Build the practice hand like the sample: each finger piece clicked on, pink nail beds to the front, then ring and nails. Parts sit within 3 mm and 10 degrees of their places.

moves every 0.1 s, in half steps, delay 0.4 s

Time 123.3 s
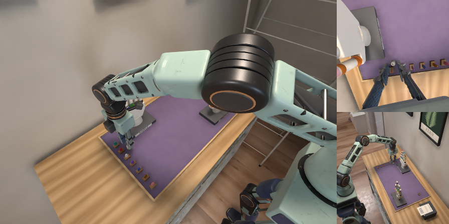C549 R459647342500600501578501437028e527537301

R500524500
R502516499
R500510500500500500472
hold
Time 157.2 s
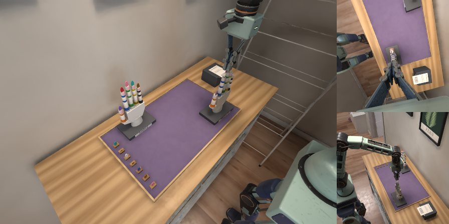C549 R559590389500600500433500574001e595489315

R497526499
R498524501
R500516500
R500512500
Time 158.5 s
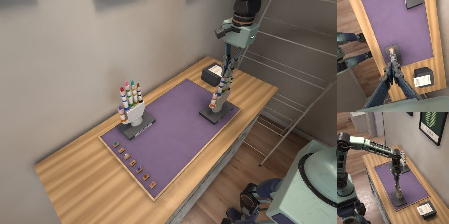C549 R559596389500600500433500574001e594490317

hold
hold
R500496500
R500480500
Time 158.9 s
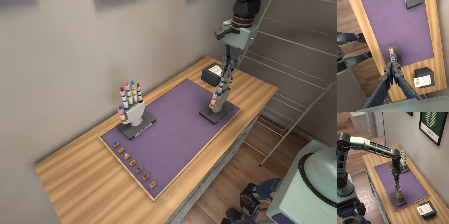C549 R559597389500600500433500574002e594490317

R498460497
R486450485
R473456468
R457490447
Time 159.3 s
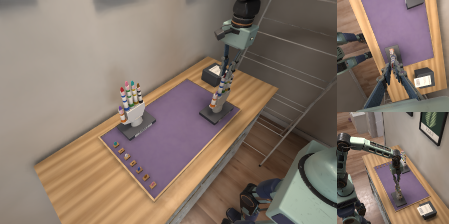C549 R559597389500600500433500574015e594490317

R446524432499498498500
R437544426
R436548424
R438550423
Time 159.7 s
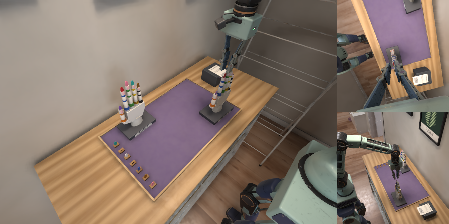C549 R556588386500600500433500574015e596488313

R439550425499498503500
R438550423
R438550423
R438550423500498500500
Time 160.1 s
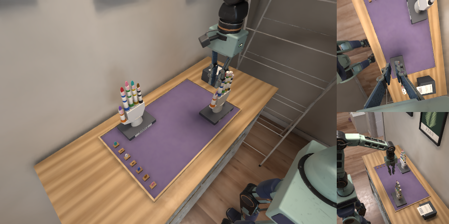C549 R543595370501600500433500574015e593488309

R438550423
R438550423
R437550421498498501500
R439548425e443520495
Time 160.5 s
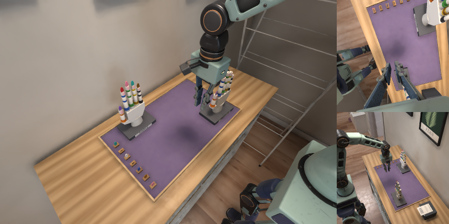C549 R529606353500600501432500573015e588489309

R438550423
R438550423
R439550425499498503500
R438552428
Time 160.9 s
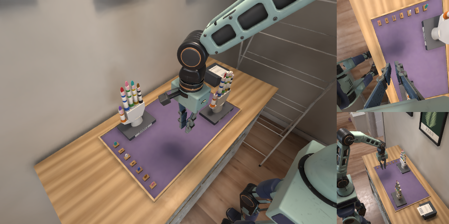C549 R515618337501600501431500572015e578492310

R441556428
R443560432500498500500
R450560439
R468550461
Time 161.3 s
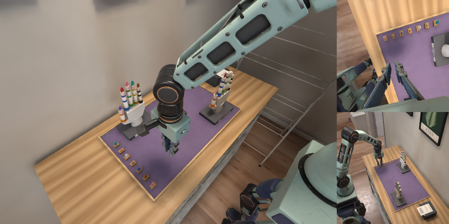C549 R502629320501600500430500572015e564498308

R487538482
R498520497
hold
hold
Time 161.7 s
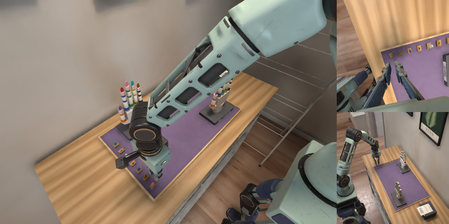C549 R489642305501600501429500571015e549508304

hold
R500500500
R500502500
R500512500
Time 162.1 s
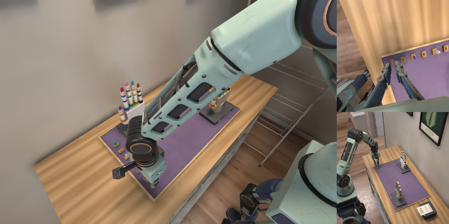C549 R487647303501600501429500571015e545511303

R500524500
R500526500
R500522500
R500514500
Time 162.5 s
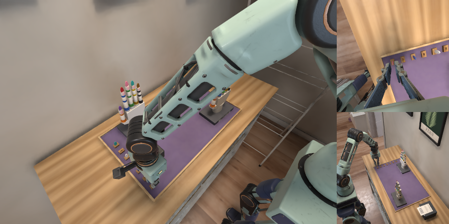C549 R487647303500600501429500571015e545511303

R500510500
hold
hold
R501498502500500500485
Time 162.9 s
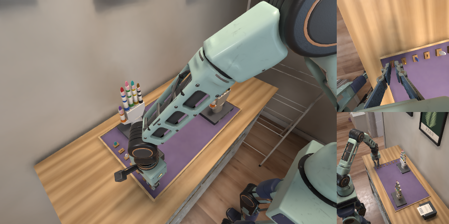C549 R487652303501600501429500571015e542514303

hold
R500500500
hold
hold
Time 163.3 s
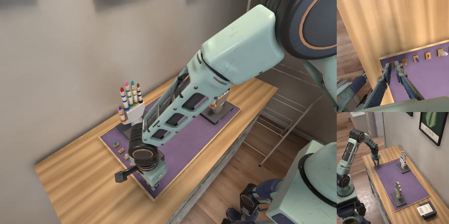C549 R487653303501600501429500571015e542515303

hold
hold
hold
R500480500
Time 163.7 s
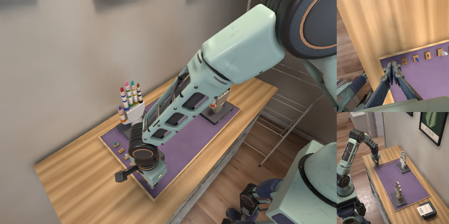C549 R487653303501600501429500571001e542515303

R502460503
R517444520
R533438538
R547436556
R553438566500502500500
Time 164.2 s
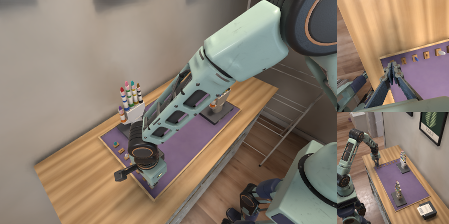C549 R487650303500600500429500571001e543514303

R558442570
R558446570
R559446572
R560448573499502498500
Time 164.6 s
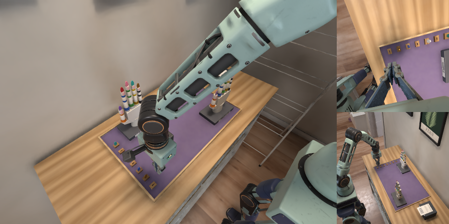C549 R495637312500600501429499571001e554504306

R560448573
R560448573
R561450571501502497500
R560448573
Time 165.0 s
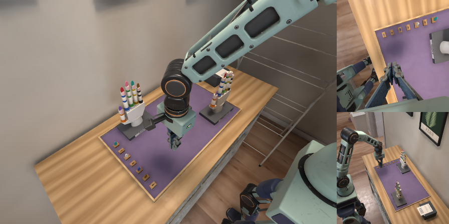C549 R508625328500600500430500571001e569496310

R559448572502502499500
R559450572
R560450573
R557450573
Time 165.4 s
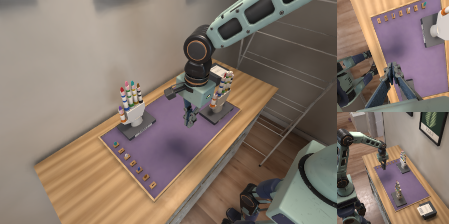C549 R522613344500600500431500573001e582491310

R557448573502502499500
R559450572
R561450571
R560450573499502498500
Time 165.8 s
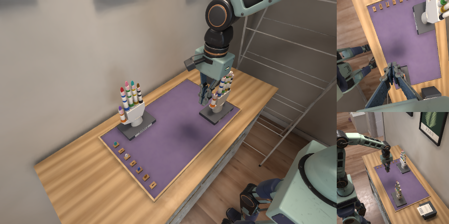C549 R535602360500600500432500573001e591488308

R560452573
R559456572
R552472564502502499500
R544492555
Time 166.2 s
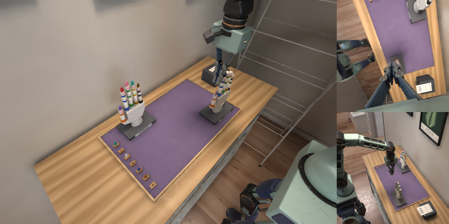C549 R549590375500600500432500574001e595487309

R527516532
R510528513
R501520502
hold
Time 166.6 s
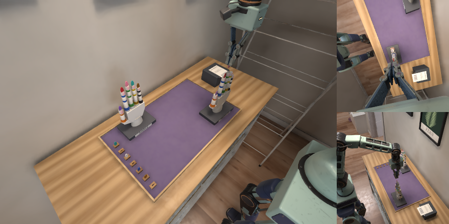C549 R561582390500600500434500575001e597488313

hold
R499516498
R499528498
R499526498
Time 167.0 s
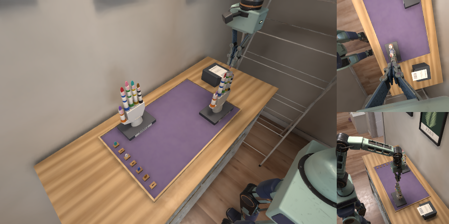C549 R563586393501600500434500575001e596489316

R500514500
R500510500
R500510500
hold
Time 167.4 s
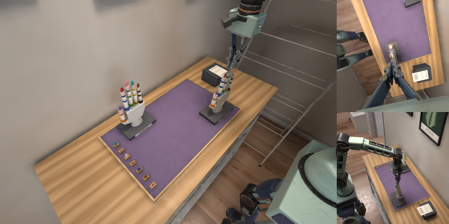C549 R563590393501600500434501575001e596489317

R500502500
hold
hold
R500504500
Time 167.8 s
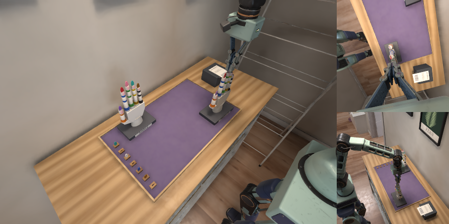C549 R563593393501600500434500575001e595490318

R500508500
hold
R500502500500500500510
R500502500500500500509
hold
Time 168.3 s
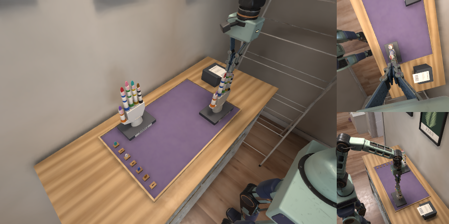C549 R563593393501600500434500575001e595490318

hold
hold
hold
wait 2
R500496500
